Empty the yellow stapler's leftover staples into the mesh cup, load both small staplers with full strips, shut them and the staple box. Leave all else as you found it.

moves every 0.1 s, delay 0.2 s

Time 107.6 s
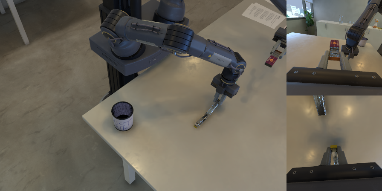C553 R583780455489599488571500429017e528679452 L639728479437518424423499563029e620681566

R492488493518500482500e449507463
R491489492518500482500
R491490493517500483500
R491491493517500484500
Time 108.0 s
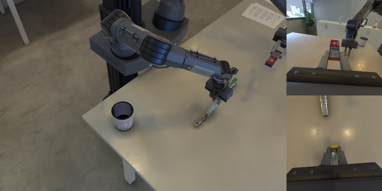C553 R581775453515598515571500430016e508677436 L639728479437518424423499563029e620681566

R491493492516500484500
R493495494512500488500
R495497496508500492500
hold
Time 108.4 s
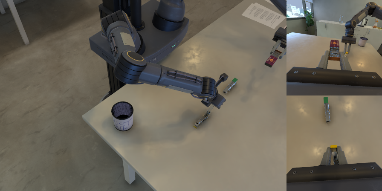C553 R577771449537585537571500429016e486687424 L639728479437518424423499563029e620681566

R498500500501500499500
hold
hold
R499500501500500500513
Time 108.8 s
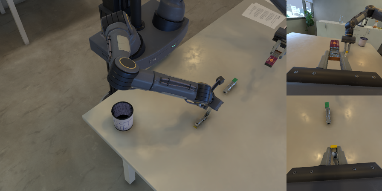C553 R576770449542581542571500429016e480692422 L639728479437518424423499563029e620681566

hold
hold
hold
R500500500499500501500
R501500501497500503500
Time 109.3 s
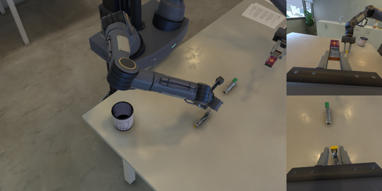C553 R576771449542581542571500429029e480692422 L639728479437518424423499563029e620681566

R502501503494500506500
R503503505489500511500
R505504507485500515500
R506502507483500517500e547474524
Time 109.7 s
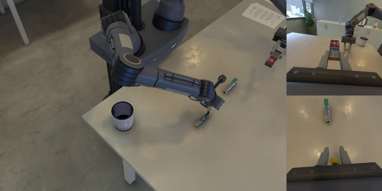C553 R577772449536586536571500429029e484688424 L639728479437518424423499563029e620681566

R505502507482500519500
R505502506481500519500
R505501506482500517470
R504500505485500515500
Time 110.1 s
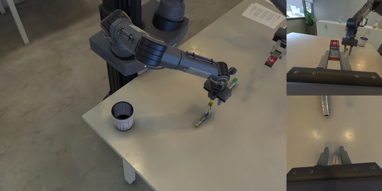C553 R580773452511599512571500430029e503677434 L639728479437518424423499563029e620681566

R503500504488500511500
R501500502493500506500
hold
R498499500500500501500
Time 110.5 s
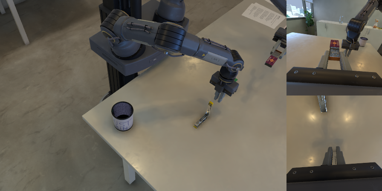C553 R582773454492599491571500429002e520674447 L639728479437518424423499563029e620681566

R498499500499500501500
R496497498497500503500
R493495494496500504500
R488493489496500503500
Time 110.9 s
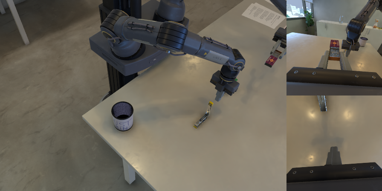C553 R582773454489599489571500429000e522674448 L639728479437518424423499563029e620681566

R484491485498500502500
R479493481501500500500
R477497479503500497500
R476503477
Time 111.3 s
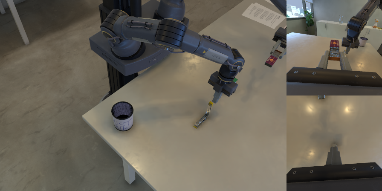C553 R577770449485598485571500429000e521671449 L639728479437518424423499563029e620681566

R475509477501500499500e480503484
R478515480
R481517483
R486515488
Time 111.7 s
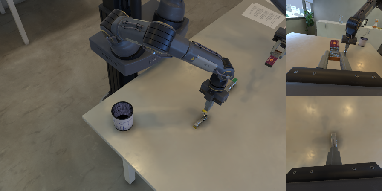C553 R566773439488598487571500429000e511669442 L639728479437518424423499563029e620681566

R489512491
R492510493
R494509495
R496506497
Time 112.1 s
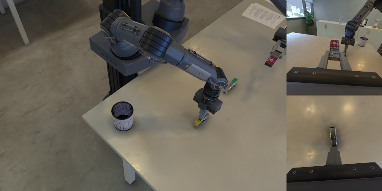C553 R561779433487598488571500429000e507672439 L639728479437518424423499563029e620681566

R497504498
hold
hold
hold
